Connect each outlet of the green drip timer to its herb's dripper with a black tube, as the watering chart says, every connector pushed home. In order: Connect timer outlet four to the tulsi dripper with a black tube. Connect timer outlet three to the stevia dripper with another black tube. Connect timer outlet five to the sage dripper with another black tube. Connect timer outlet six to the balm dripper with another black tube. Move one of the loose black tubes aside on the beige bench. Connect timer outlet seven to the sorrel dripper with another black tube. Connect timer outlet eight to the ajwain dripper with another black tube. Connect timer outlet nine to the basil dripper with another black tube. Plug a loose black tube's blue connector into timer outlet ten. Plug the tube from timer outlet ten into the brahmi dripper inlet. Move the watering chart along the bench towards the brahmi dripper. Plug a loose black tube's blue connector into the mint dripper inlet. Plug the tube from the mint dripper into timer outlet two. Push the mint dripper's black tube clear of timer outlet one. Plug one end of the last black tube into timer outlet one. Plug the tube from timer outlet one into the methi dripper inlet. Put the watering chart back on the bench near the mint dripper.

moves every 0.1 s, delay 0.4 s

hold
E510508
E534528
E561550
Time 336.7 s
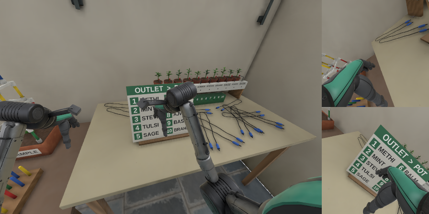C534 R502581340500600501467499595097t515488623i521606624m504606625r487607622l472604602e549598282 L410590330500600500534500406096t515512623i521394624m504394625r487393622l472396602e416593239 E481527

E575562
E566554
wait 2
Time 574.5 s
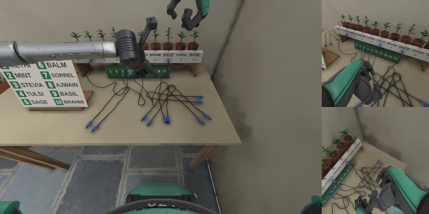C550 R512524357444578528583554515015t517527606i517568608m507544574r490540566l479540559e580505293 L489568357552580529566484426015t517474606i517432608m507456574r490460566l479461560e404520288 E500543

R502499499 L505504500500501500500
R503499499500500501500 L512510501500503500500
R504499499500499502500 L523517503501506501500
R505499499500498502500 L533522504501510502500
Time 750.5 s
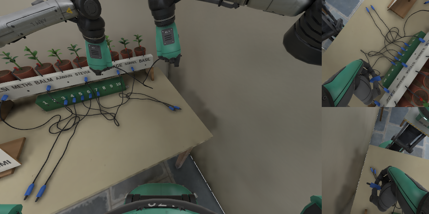C550 R513551359515575565518562424003t518534606i518557608m507545562r490543556l478542551e563507297 L437556358476564573506426567002t517466606i519443609m507455563r490457556l478458551e397523283 E500543

hold
hold
hold
hold
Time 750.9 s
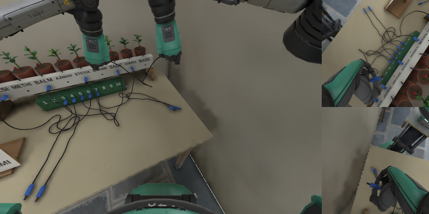C550 R514550360516575565520562424003t518534606i518557608m507545562r490543556l478542551e562506297 L436553360477563574508425566002t517466607i519443609m507455563r490457556l478458551e398522283 E500543

B501501503
B503504513
B506508529
B509513545
B511517558
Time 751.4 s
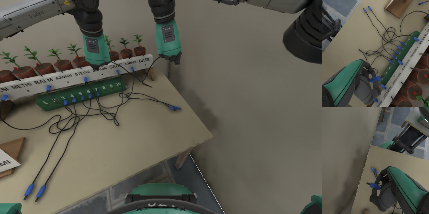C550 R514550360516575565520562424003t518534606i518557608m507545562r490543556l478542551e562506297 L436553360476563574508425566002t517466606i519443609m507455563r490457556l478458551e398522283 E500543

L496501500500500499500 B513520567
L498500499 B513521571
B513521570
B512519566
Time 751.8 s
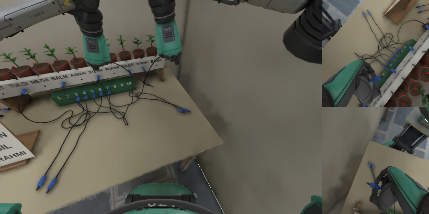C550 R513550360515575565520562424003t518534606i518557608m507545562r490543556l478542551e564506295 L436553360476563574508425566002t517466606i519443609m507455563r490457556l478458551e399522285 E500543

L501498499 B511516557
B509512544
B506508528
B503504512
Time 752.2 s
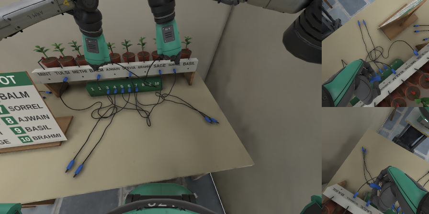C550 R514550360516575565520562424003t518534606i518557608m507545562r490543556l478542551e565506295 L436553360477563574507425566002t517466606i519443609m507455563r490457556l478458551e400522285 E500543

hold
hold
hold
hold
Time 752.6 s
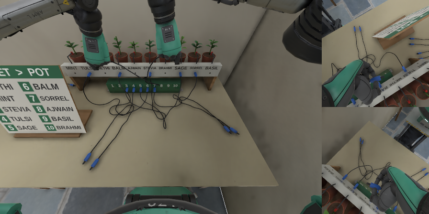C550 R514550360516575564520561424003t518534606i518557608m507545562r490543556l478542551e563506296 L436553360477563574507425566002t517466606i519443609m507455563r490457556l478458551e399522283 E500543

hold
hold
hold
hold
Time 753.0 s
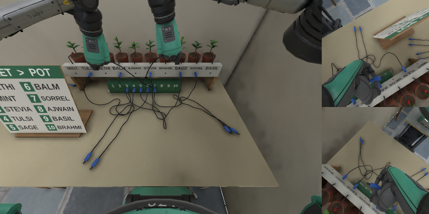C550 R514550360516575565520562424003t518534606i518557608m507545562r490543556l478542551e561506297 L436553360477563574507425566002t517466606i519443609m507455563r490457556l478458551e397522283 E500543

R498507500500498500500t501506497i502492495 L501501500500501500500t501492497i501508496
R496516501499495499500t501509496i502489494m500500501 L502502500499503501500t501489495i502511494
R495526502498490498500t501510495 L503505501498507502500t501489494
R496531502497485497500 L503506501497510502500
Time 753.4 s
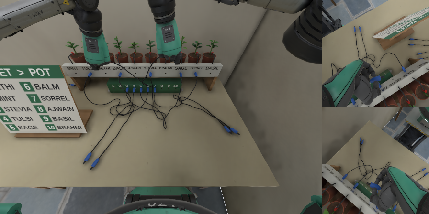C550 R514550360516575565520562424003t518534606i518557608m507545562r490543556l478542551e562506297 L436553360477563574507425566002t517466606i519443609m507455563r490457556l478458551e398522283 E500543

R499531501497482497500 L504506500496511503500
R501527501497481497500 L504504499496511503500
R503524501498481496500 L504504499496512504500
R503522501498481496500 L503504499496512504500
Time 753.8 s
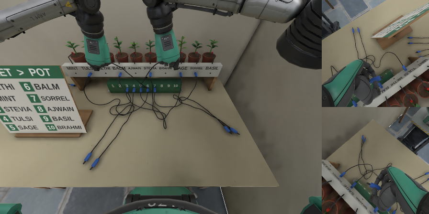C550 R512558360510576564529560425003t518534606i518557608m507545563r490543556l478542551e561509298 L437555361481564574513427567002t517466606i519443608m507455563r490457556l478458551e398522283 E500543

R503522501498481496500 L503504499497512504500
R503521502499481496500 L503503499497511504500
R502521502500481496500 L503503498497511504500
R502522501500482496500 L504503498497512505500
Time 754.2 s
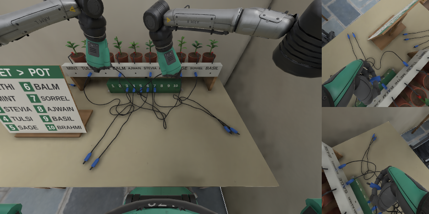C550 R512570361497578562552554434003t518534606i518557608m507545563r490543556l478542551e564513299 L439557360490568573528432567002t517466606i519443608m507455563r490457556l478458551e398522284 E500543

R501523501500482496500 L503503498497512505500
R499524502500481496500 L503503499497512505500
R496526502500481496500 L503504498498512505500
R494529503501481496500 L504504498498512505500
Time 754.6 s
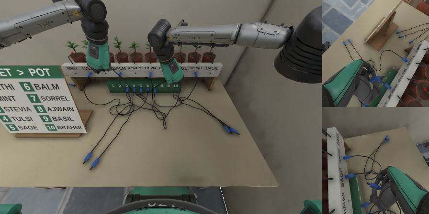C550 R512579362485580558571550450003t518534606i518557608m507545563r490543556l478542551e567516299 L440559360498571571543437564002t517466606i519443608m507455563r490457556l478458551e398523284 E500543

R490533504501481496500 L504503498498511505500
R486538504502482497500t501511494i503488493m500500499 L504503498499511505500
R481540504502484498500t501514493i503486491 L504504497499510505500
R479540504502487498500t501516492i503484490 L504504497499508504500
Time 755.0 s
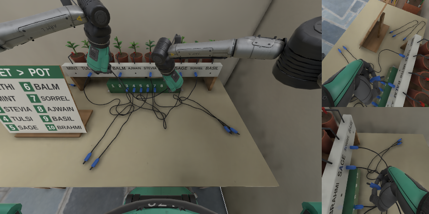C550 R511590362474581552585545471003t518534606i518557608m507545563r490543556l478542551e568520300 L442561359505573568559443557002t517466606i519443608m507455563r490457556l478458551e398523284 E500543

R481531503501492499500t502518490i504482488 L503502498500506503500
R487520502501496500500t502520488i504481486
R493509501501498500500t503522486i504479485 L501500499500501500500
Rt503518489i504482488
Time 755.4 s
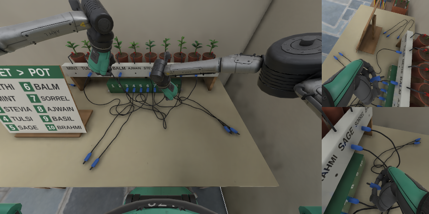C550 R504606364466582546591541494002t518534606i519556608m507545562r490543556l478542551e564527301 L444562358509575565571449549002t517466606i519443608m507455563r490457556l478458551e398523284 E500543

Rt502514493i503486492m500501499r500501499l500501499
Rt502510495i502489494 L500499500
hold
Rm500499500l500500501
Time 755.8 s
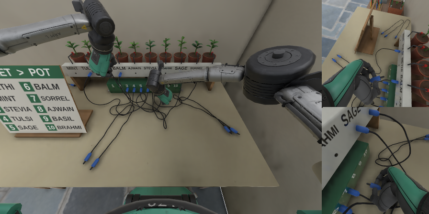C550 R499614364463582544591540501002t518534606i519556608m507545562r490543556l478542551e558533301 L445563358511575565574450546002t517466606i519443608m507455563r490457556l478458551e398523283 E500543

hold
hold
hold
R501499505499500500500t501509495i502490494m500500501r500500501
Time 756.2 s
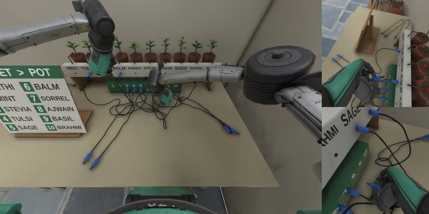C550 R499614364463582544591540501003t518534606i519556608m507546561r490543555l478543550e558533301 L445563358511575565574450546002t517466606i519443608m507455563r490457556l478458551e398523283 E500543

R502499511t501508496i502491495
R503500513t501507496i502492495
R503500513t500507497i501492496
R502499513499499501500 Lt502490495i502512493
R502499512t500506497i501493496
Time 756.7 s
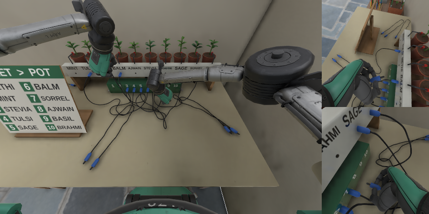C550 R499614366464582544591540500002t518534606i518556608m507545562r490543555l478542551e558533301 L445563358511575565574450546002t517466606i519443608m507455563r490457556l478458551e398523284 E500543

R501499510t501506497
R500499507
R500499505
R500500505
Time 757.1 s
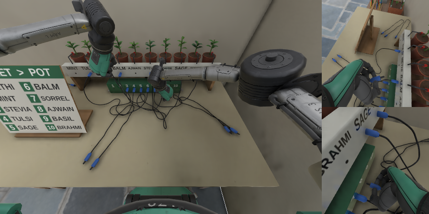C550 R500614371463583542591541500003t518534607i518557608m507545563r490543556l478542551e556534301 L445563358511575565574450546002t517466606i519443608m507455563r490457556l478458551e398523284 E500543

R499500505
R499499504
R499498503
Rt501508496i501491495 L499500500
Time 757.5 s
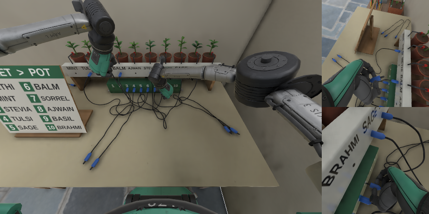C550 R501614374463583542591541500003t518533607i519557608m507545563r490543556l478542551e554535301 L445563358511575565574450546002t517466606i519443608m507455563r490457556l478458551e398523284 E500543

R500499502t501509496i502490495
Rt501510495i502489494
Rt501511494i502488493
Rt501513493i502487492
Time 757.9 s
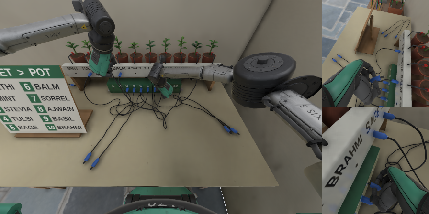C550 R500614375463583542591541500003t518534607i519557608m507545563r490543556l478542551e553536301 L445563358511575565574450546002t517466606i519443608m507455563r490457556l478458551e398523284 E500543

hold
Rt501511494i497486490
Rt503511495
hold
